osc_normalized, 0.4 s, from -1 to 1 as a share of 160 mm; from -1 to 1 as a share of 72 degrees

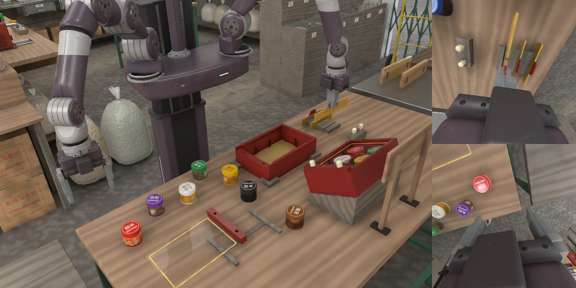R 398 -503 170, 0 0 -100, 0 -100 0, 94. L 349 429 111, 1 0 -100, -99 -14 -1, 3. Base. Camera 1206 -576 731, -74 42 -52, 52 85 -7

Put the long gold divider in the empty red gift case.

[0.003, 0.000, -0.001, 0.000, 0.000, 0.000, -1.00, 0.066, -0.479, 0.122, 0.000, 0.000, 0.000, 1.00, 0.000, 0.000, 0.000]
